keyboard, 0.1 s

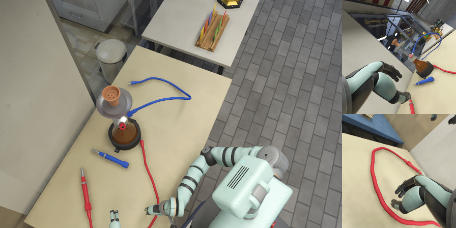R -72 1443 219, 0 100 0, -99 0 13, 16, tips 14 29 102, 18 58 105, 3 58 105. L -215 1258 169, -14 82 55, 20 57 -80, 39, tips 12 -14 104, 18 -65 105, 3 -65 105. Base. Camera 2260, 0 89 46, 100 0 0

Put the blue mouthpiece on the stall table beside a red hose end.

R> r1 z13 L> x1
